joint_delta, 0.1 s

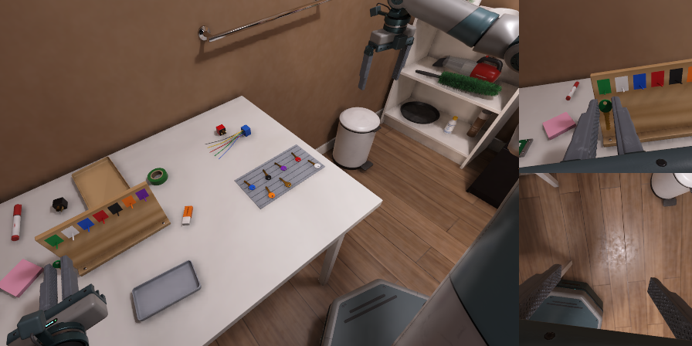R joints 42 13 -29 71 29 -104 23, 689 -209 164, 0 0 -100, 0 -100 0, 128. L joints -24 33 36 68 140 -29 75, 409 789 150, 94 25 -22, 25 -97 0, 19. Torso joints 931. Base. Camera 46 458 655, 64 -20 -74, -37 -93 -6

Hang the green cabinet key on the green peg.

R500500500499500500500500 L516507489485496502502493 B500500500
